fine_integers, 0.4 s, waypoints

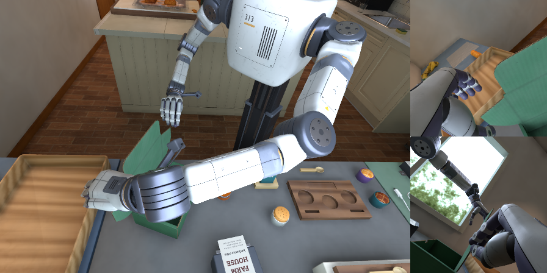R 400 -106 170, 63 62 -47, 33 33 88, 0, tips 14 39 123, 21 48 125, 4 50 125, -12 51 122, -28 53 109. L 718 54 238, -3 -24 -97, -44 87 -21, 63, tips 15 -8 125, 22 -86 125, 4 -86 126, -12 -86 121, -28 -87 109. Base. Camera 790 342 696, -56 -44 -70, -67 73 8
39971,-10569,17038,9247,22083,13269,0,1373,3904,12321,2143,4821,12490,402,4960,12519,-1227,5061,12179,-2771,5286,10919,71762,5393,23772,6775,-29575,3558,6298,1513,-778,12450,2154,-8561,12539,350,-8593,12556,-1250,-8577,12146,-2779,-8746,10912,0,0,0

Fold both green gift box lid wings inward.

41802,-10017,16793,9248,22081,13275,11,1472,4291,12218,2213,5003,12480,405,4948,12517,-1228,5054,12180,-2764,5241,10916,71587,4347,20062,6793,-29584,3544,4830,1523,-1522,12453,2077,-7684,12540,353,-7717,12560,-1247,-7702,12147,-2771,-7805,10923,-35,37,-1
